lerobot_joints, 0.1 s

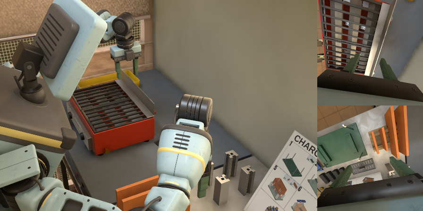R joints 130 56 -71 104 -78 115 -129, 477 -319 242, 0 0 -100, 0 100 0, 110. L joints 144 56 -92 98 104 -104 -42, 510 330 231, 2 1 -100, 100 9 2, 60. Torso joints 343. Base. Camera 107 -1007 943, 32 79 -53, 93 -37 0
{"right_j1.pos": 130.4, "right_j2.pos": 56.5, "right_j3.pos": -70.6, "right_j4.pos": 103.6, "right_j5.pos": -78.0, "right_j6.pos": 114.6, "right_j7.pos": -129.4, "right_grip.pos": 100, "left_j1.pos": 144.2, "left_j2.pos": 55.9, "left_j3.pos": -92.4, "left_j4.pos": 97.7, "left_j5.pos": 103.8, "left_j6.pos": -103.6, "left_j7.pos": -41.8, "left_grip.pos": 54, "t1.pos": 342.8, "forward.pos": 0.0, "left.pos": 0.0, "turn_left.pos": 0.0}

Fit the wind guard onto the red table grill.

{"right_j1.pos": 130.3, "right_j2.pos": 56.5, "right_j3.pos": -70.6, "right_j4.pos": 103.6, "right_j5.pos": -78.1, "right_j6.pos": 114.6, "right_j7.pos": -129.4, "right_grip.pos": 100, "left_j1.pos": 146.9, "left_j2.pos": 59.1, "left_j3.pos": -89.8, "left_j4.pos": 104.1, "left_j5.pos": 107.5, "left_j6.pos": -107.4, "left_j7.pos": -37.2, "left_grip.pos": 54, "t1.pos": 342.9, "forward.pos": -0.1, "left.pos": 0.0, "turn_left.pos": 0.0}
